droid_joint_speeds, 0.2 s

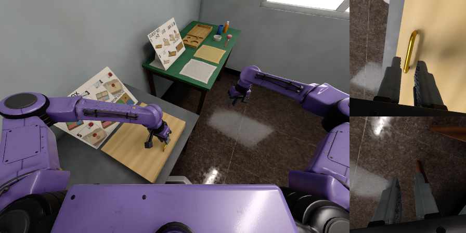R joints 106 50 56 80 -51 -84 45, 573 -349 149, 0 1 -100, -5 100 1, 22. L joints 96 39 69 125 -69 -74 76, 342 50 132, -10 -20 -97, 45 86 -22, 22. Torso joints 806. Base. Head 0 57. Camera 120 0 708, 54 0 -84, 0 -100 0

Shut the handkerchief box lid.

[0.00, 0.00, 0.00, 0.00, 0.00, 0.00, 0.00, 0.77, 0.41, 0.07, 0.14, 0.08, 0.57, -0.22, 0.01, 0.77, 0.000, 0.000, 0.000, 0.00, 0.00, 0.00]
